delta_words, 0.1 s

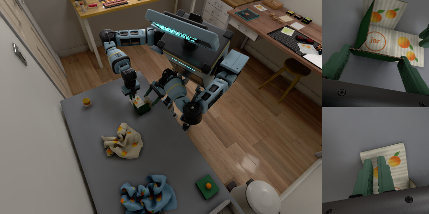R -153 895 658, 0 100 -1, 81 1 58, 9. L -35 873 620, -60 67 -44, -60 0 80, 76. Base. Camera 930, 4 84 55, 100 -5 0

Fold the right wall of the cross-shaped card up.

R left 17 down 14 away 24 cw 3 tipleft 1 open 1 L down 1 tipaway 0 close 3 B500500500
